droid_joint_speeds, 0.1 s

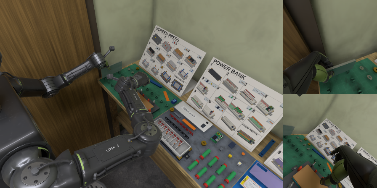R joints 75 10 -89 80 20 -57 75, 624 81 148, 36 13 -92, 89 25 38, 58, tips 15 -4 124, 15 97 125, 6 43 74, -10 40 66, -22 40 59. L joints 36 26 -20 83 -7 -91 104, 613 388 90, 47 -3 -88, -5 -100 0, 3, tips 15 -38 124, 24 -55 126, 7 -56 124, -10 -41 59, -21 -39 54. Torso joints 459. Base. Camera 116 -487 862, 47 52 -72, 75 -66 1

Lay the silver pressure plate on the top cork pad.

[-0.27, 0.30, 0.07, 0.19, -1.13, 0.84, 0.30, 0.39, 0.000, 0.000, 0.000, 0.000, 0.000, 0.000, 0.000, 0.000, 0.000, 0.000, 0.000, 0.000, 0.008, -0.008, 0.009, 0.22, -0.06, 0.13, 0.14, 0.53, -0.17, -0.39, 1.00, 0.000, 0.000, 0.000, 0.000, 0.000, 0.000, 0.000, 0.000, 0.000, 0.000, 0.000, 0.000, 0.000, 0.000, 0.000, 0.010, 0.000, 0.000, 0.00]
